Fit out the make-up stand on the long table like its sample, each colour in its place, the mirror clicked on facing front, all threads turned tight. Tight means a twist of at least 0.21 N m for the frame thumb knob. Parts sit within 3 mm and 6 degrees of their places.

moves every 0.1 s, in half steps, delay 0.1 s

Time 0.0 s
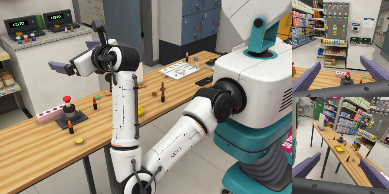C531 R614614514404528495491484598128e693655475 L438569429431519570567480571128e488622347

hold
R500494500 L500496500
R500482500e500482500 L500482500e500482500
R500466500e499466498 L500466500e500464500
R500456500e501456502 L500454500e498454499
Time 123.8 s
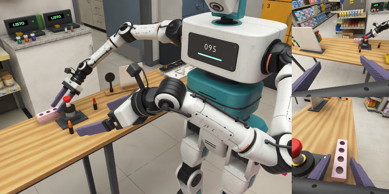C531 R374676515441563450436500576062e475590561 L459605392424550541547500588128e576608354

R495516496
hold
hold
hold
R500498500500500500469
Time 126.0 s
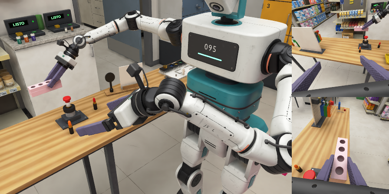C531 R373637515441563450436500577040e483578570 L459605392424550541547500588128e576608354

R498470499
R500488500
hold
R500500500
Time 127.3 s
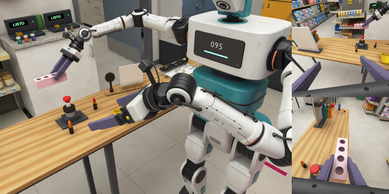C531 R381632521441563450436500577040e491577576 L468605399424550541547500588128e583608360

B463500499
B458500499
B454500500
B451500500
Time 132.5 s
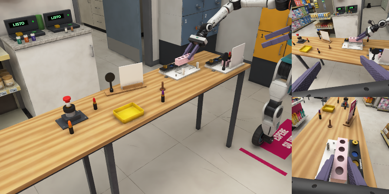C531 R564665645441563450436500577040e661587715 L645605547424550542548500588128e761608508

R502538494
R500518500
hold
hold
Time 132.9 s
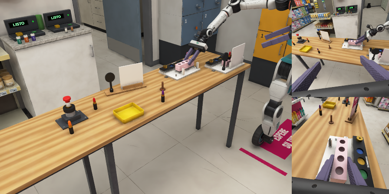C531 R564672643441563450436500577040e659591712 L645605547424550542548500588128e761608508

hold
R499500502
R501504502
R504508501
R504512501499500502500
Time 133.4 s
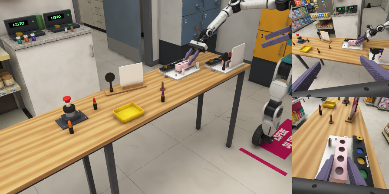C531 R564673644441563450436500577040e659591712 L645605547424550542548500588128e761608508

R502512501
R500512500
R500514500
R500512500
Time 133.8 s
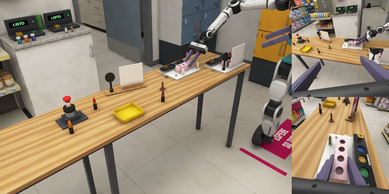C531 R565676644440563450436500577040e659593711 L645605547424550542548500588128e761608508

hold
hold
hold
R500504500500500500516
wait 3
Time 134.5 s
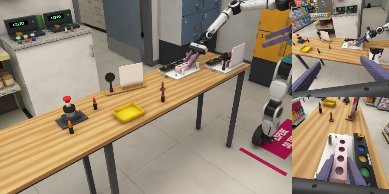C531 R565676644440563450436500577040e659594711 L645605547424550542548500588128e761608508

hold
hold
R501490498
R501474498
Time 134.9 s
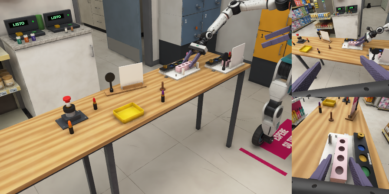C531 R565677644440563450436500577056e659594711 L645605547424550542548500588128e761608508

R500456500
R501444502
R502446501
R501458498
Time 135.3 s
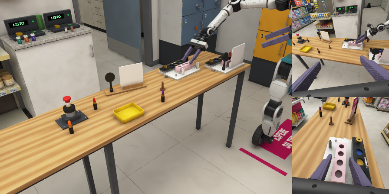C531 R565670644440563450436500577056e660589714 L645605547424550542548500588128e761608508

R501474498
hold
R500498500
hold
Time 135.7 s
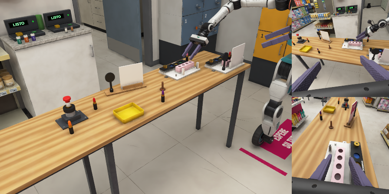C531 R565662644440563450436500577056e661586715 L645605547424550542548500588128e761608508

hold
B502500500
B510500500
B522500500
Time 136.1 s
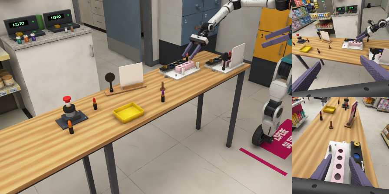C531 R565661644440563450436500577056e661587715 L645605547424550542548500588128e761608508

B534500500
B544500499
B552500499
B558500500
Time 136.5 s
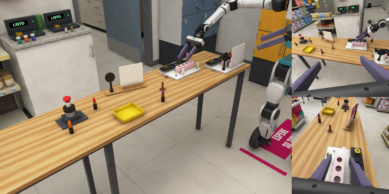C531 R554661635440563450436500577056e651587707 L634605539424550542548500588128e750608499

B561500500
B563500499
B563500499
B560500499
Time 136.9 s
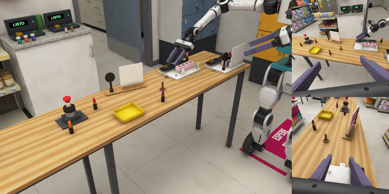C531 R533662618440563450436500577056e630587690 L613605521424550542548500588128e729608482

B554500500
B547500500
B539500500
B529500499
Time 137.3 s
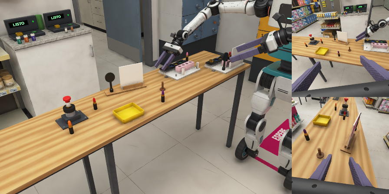C531 R514662603440563450436500577056e610587674 L594605506424550542548500587128e709608467

B518500499
B507500500
hold
hold
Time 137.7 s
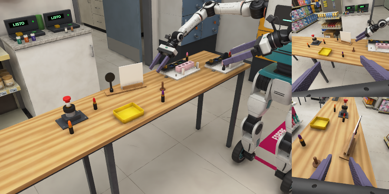C531 R506662597440563450436500577056e604587668 L586605500424550542549500587128e702608461

hold
hold
hold
hold
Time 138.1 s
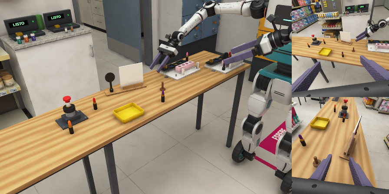C531 R507662598440563450436500577056e604587669 L587605501424550542549500587128e703608461

R507502481501504498500
R514502458504506495500
R517502438504510493500
R520502429504514493500
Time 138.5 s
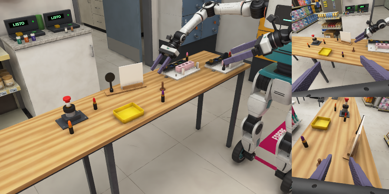C531 R509662591440565453439500579056e603587667 L587605501424550542548500587128e702608461

R522502419504516493500
R526502414507516491500
R527502408507516489500
R528502406505518489500
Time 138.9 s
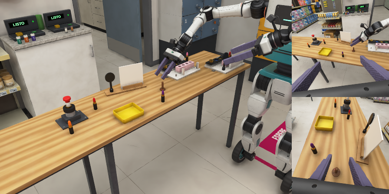C531 R515663573440571463448501586056e597592659 L587605501424550542548500587128e702608461

R530504407505518491500e465520416
R529504408507516491500e471520411
R525512416507514491500e479524411
R523526432505512491500e487524420
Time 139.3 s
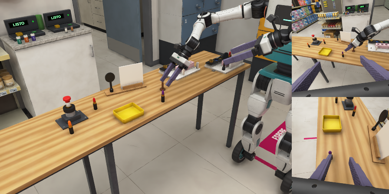C531 R521663552441577474460500592056e590598640 L587605501424550542548500587128e702608461

R514532458e495520449
R506536485501502498500e500514477
R500526500
R500510500
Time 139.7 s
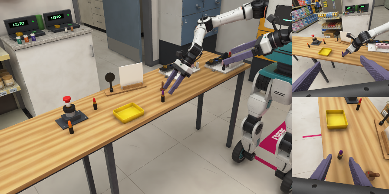C531 R524671544443579478464500593056e589602628 L587605501424550542548500587128e702608461

hold
hold
R490510497
R479520492
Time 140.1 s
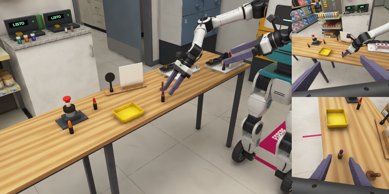C531 R523671544443579478464500593056e589603628 L587605501424550542549500587128e702608461

R474524489
R472524488
R474522491499500502500
R479518492
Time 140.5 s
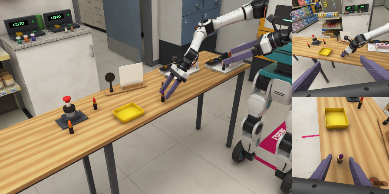C531 R517677542443579478464500593056e589605623 L587605501424550542548500587128e702608461

R491510495
hold
hold
R500500500500500500460
R500500500500500500460
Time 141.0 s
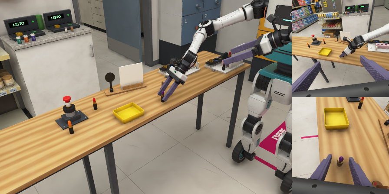C531 R516679541442579478464500593056e589606620 L587605501424550542549500587128e702608461

R500500500500500500460
hold
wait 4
R500500500500500500466
hold
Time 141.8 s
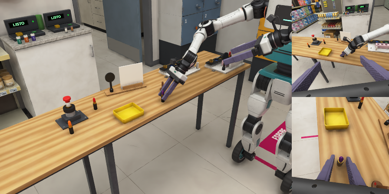C531 R516679541442579478464500593026e589606620 L587605501424550542549500587128e702608461

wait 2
R500498500
R498486499
R498470499
R500458500
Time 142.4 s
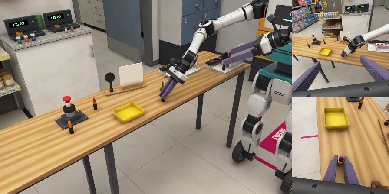C531 R515677541442579478464500593019e589605620 L587605501424550542549500587128e702608461

R502452501
R500458500
R500472500
R500484500
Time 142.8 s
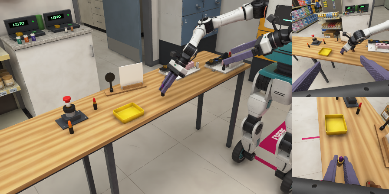C531 R516668541442579478464500593019e588602622 L587605501424550542549500587128e702608461

hold
hold
hold
R505486514
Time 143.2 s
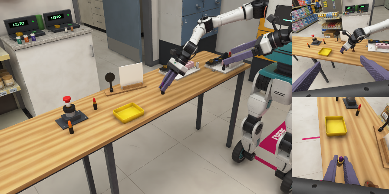C531 R516666541442579478464500593019e588601623 L587605501424550542549500587128e702608461

R512470532
R522462556
R531468577
R535484591
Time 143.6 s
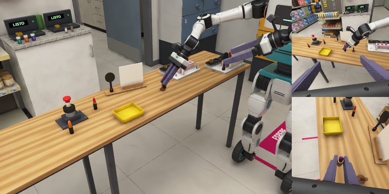C531 R518660548442578478464500593019e588598631 L587605501424550542549500587128e702608461

R537494599501502498500
R538498602
R538500602
R539500600
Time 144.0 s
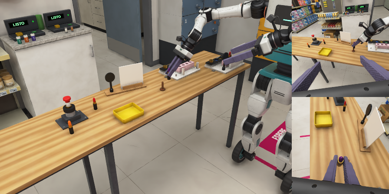C531 R526658570442579478465500594019e594593653 L587605501424550542549500587128e702608461

R539500600
R538500602500502500500
R538500602
R539498600
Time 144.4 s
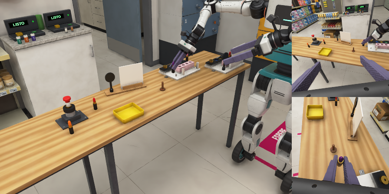C531 R536657595442578478465500594019e606583672 L587605501424550542549500587128e702608461

R539498600e571446553
R539498600501502498500
R537498599
R537504593
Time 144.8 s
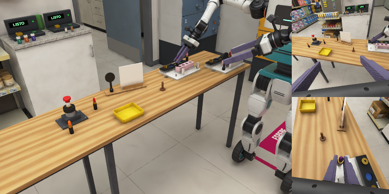C531 R544657617442578479466500594019e622571684 L587605501424550542549500587128e702608461

R532508581
R519522551
R505532520
R499524502
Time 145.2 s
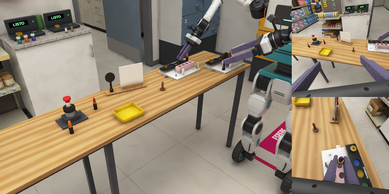C531 R550660632442579479466500594019e634562688 L587605501424550542549500587128e702608461

hold
hold
R500500500
R500502500
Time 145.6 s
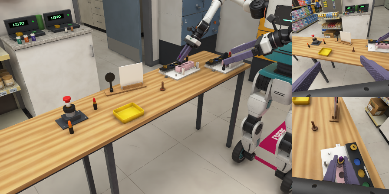C531 R550662632442579479466500594019e633564688 L587605501424550542549500587128e702608461

R500510500
R500518500
R498520501
R499518502
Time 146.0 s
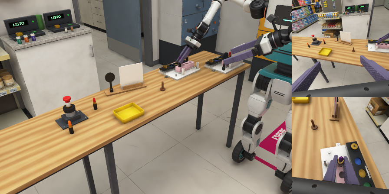C531 R550665632442579479466500594019e632565688 L587605501424550542549500587128e702608461

R500522500
R500524500
R500516500
hold
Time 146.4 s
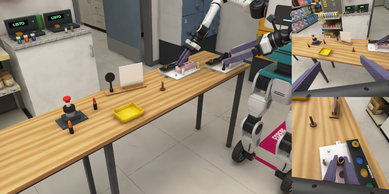C531 R550670632442579479466500594019e630568688 L587605501424550542549500587128e702608461

hold
R500502500500500500517
hold
hold
hold
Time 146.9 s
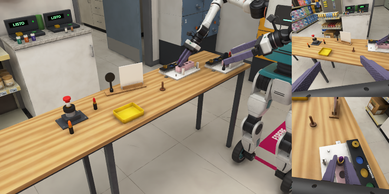C531 R550670632442579479466500594033e630569688 L587605501424550542549500587128e702608461

hold
R500498500
R506492502
R517480507
R525462509
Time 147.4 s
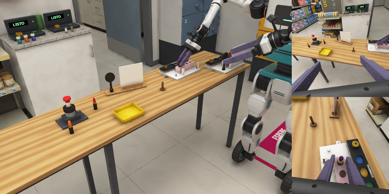C531 R551669632442579479466500594036e630568688 L587605501424550542549500587128e702608461

R526446509
R521432508
R510418503
R502416501
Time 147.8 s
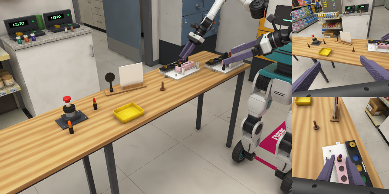C531 R556655634442579479466500594036e639559689 L587605501424550542549500587128e702608461

R498424499
R499438498500500500500
R501454498
R500474500
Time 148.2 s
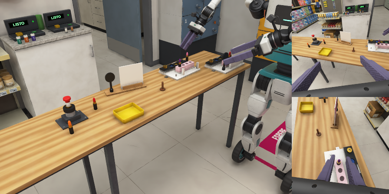C531 R556640634442579480466500594036e645545685 L587605501424550542548500587128e702608461

R498490499
hold
hold
hold
B502500500
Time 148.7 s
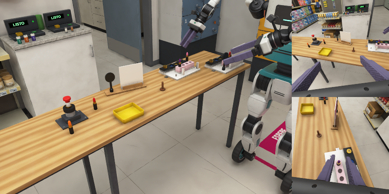C531 R556637634442579479466500594036e646542684 L587605501424550542549500587128e702608461

B508500500
B517500500
B526500500
B535500501
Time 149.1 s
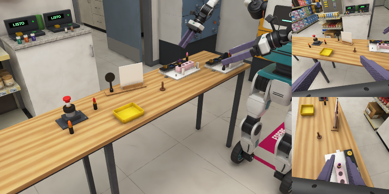C531 R552637631442579479466500594036e643542682 L583605498424550542548500587128e700608459

B543500501
B549500500
B555500500
B560500501
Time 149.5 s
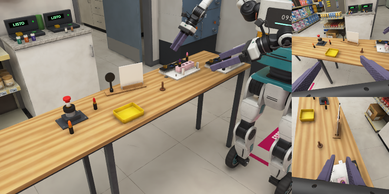C531 R539637620442579479466500594036e629542670 L570605487424550542548500588128e686608447

B563500501
B565500501
B567500500
B567500500
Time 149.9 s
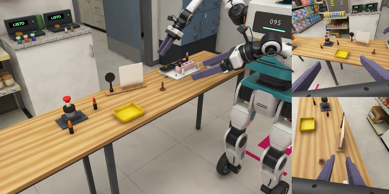C531 R517637602442579479466500594036e607542652 L548605469424550542548500588128e664608430

R500500500 B566500501
B564500501
B561500501
B556500500
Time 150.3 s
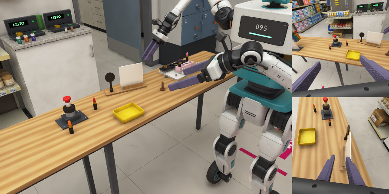C531 R493637583442579479466500594036e583542633 L525605449424550542548500588128e641608411

B550500500
B543500501
B535500501
B527500500
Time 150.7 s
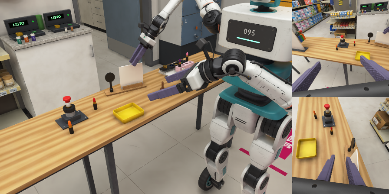C531 R474637567442579479466500594036e565542619 L506605433424550542548500588128e624608396

B519500500
B511500500
hold
hold
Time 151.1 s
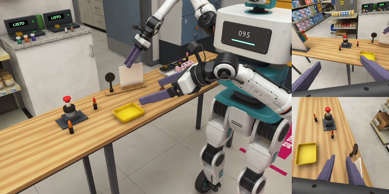C531 R468637562442579479466500594036e558542613 L500605429424550542548500588128e617608390

hold
hold
hold
R488510491500500500503 L500500500
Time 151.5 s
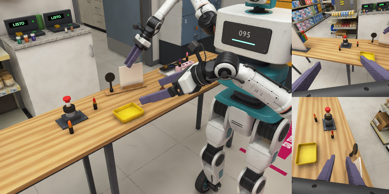C531 R469637562442579479466500594036e559542613 L501605429424550541548500588128e617608390

R475524479499500502505
R459538468
R449544459499500502509
R442550453499500504500
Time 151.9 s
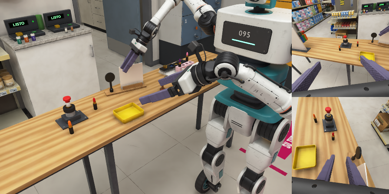C531 R462643557441578478466500594045e551550615 L501605429424550541548500588128e617608390

R440552453499500504503
R439554450499500504500
R439554450499500504504
R439554450
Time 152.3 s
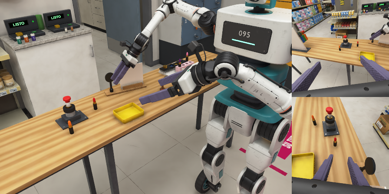C531 R448655545440576477465500594052e535566612 L501605429424550541548500588128e617608390

R440552453499498504503
R446550456
R451544460499500504500
R461532469
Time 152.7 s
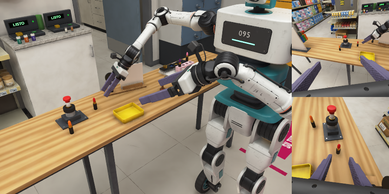C531 R436667535439575476464500593055e522581603 L501605429424550541548500588128e617608390

R475522479
R486510490
hold
hold
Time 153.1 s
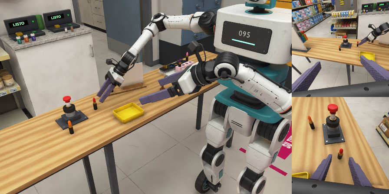C531 R431671531438575476465500594055e517588598 L501605429424550541548500588128e617608390

hold
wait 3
R501500502
hold
hold
